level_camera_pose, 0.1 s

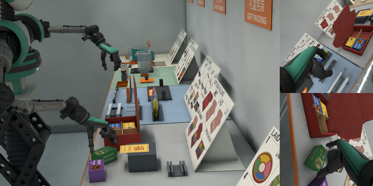R -190 625 1495, 25 93 -27, 73 0 68, 96, tips 15 -11 123, 24 103 125, 7 105 126, -10 40 66, -21 39 59. L -178 404 2001, 0 100 -1, -90 0 43, 45, tips 15 -17 125, 24 -77 126, 7 -77 126, -10 -41 66, -21 -39 59. Base. Camera 697, -2 26 96, 100 6 0
R453656624525593473573500568096t500500500i500500500m500500500r500500500l500500500 L456601750500600499410500543045t500500500i500500500m500500500r500500500l500500500 B500500500

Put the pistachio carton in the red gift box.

R453661624525593473573500568096t500500501i500502500 L456601750500600499410500543044
